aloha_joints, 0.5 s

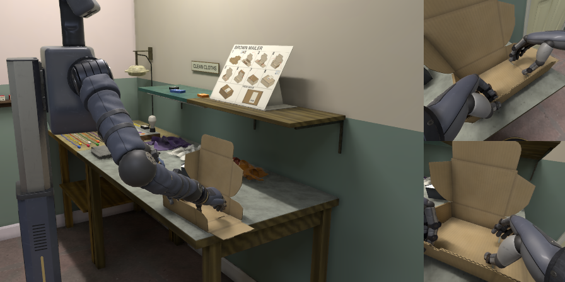R joints 12 54 -56 99 21 -6 58, 449 -171 48, 11 53 -84, 95 21 25, 47, tips 15 16 124, 21 78 125, 4 78 125, -12 78 121, -28 80 109. L joints 25 23 -81 108 -4 -65 97, 362 -57 48, -6 -40 -91, -100 -2 7, 0, tips 16 -39 124, 19 -51 124, 5 -50 124, -12 -48 121, -28 -50 110. Torso joints 789. Base. Camera -126 -1492 651, 40 89 -24, 91 -41 0
[0.445, 0.403, -1.412, 1.878, -0.064, -1.142, 1.694, 0.00, 0.016, -0.039, 0.124, 0.019, -0.051, 0.124, 0.005, -0.050, 0.124, -0.012, -0.048, 0.121, -0.028, -0.050, 0.110, 0.216, 0.939, -0.978, 1.723, 0.366, -0.104, 1.012, 0.49, 0.015, 0.016, 0.124, 0.021, 0.078, 0.125, 0.004, 0.078, 0.125, -0.012, 0.078, 0.121, -0.028, 0.080, 0.109, 0.789, 0.000, 0.000, 0.000]

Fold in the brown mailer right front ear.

[0.441, 0.399, -1.416, 1.856, -0.057, -1.135, 1.695, 0.00, 0.020, -0.073, 0.105, 0.020, -0.036, 0.117, 0.005, -0.041, 0.120, -0.012, -0.043, 0.119, -0.028, -0.050, 0.110, 0.127, 1.154, -0.868, 1.891, 0.394, -0.090, 1.047, 0.49, 0.015, 0.015, 0.124, 0.021, 0.078, 0.125, 0.004, 0.078, 0.125, -0.013, 0.078, 0.121, -0.028, 0.080, 0.109, 0.789, 0.000, 0.000, 0.000]
